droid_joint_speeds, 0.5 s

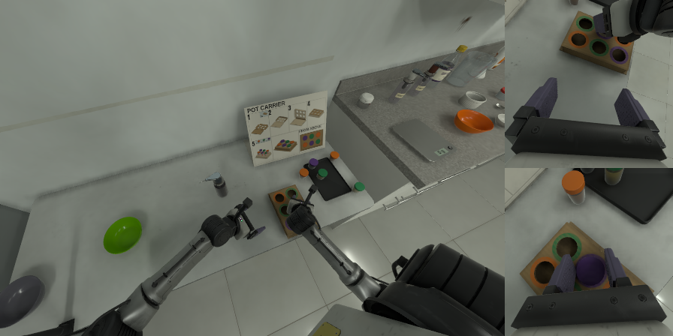R joints -23 10 1 122 -30 -77 -117, 315 -380 56, 38 -60 -71, -84 -54 1, 49. L joints 45 12 -85 94 65 -41 156, 370 -164 110, -8 -76 -64, -99 10 0, 94. Torso joints 403. Base. Camera 215 -42 788, 42 -32 -85, -61 -79 0

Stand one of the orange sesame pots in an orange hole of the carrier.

[0.10, 0.37, 0.21, -0.02, 0.56, 0.13, -0.30, 0.36, 0.00, 0.00, 0.00, 0.01, 0.00, 0.00, 0.00, 0.00, -0.001, 0.000, 0.000, 0.000]
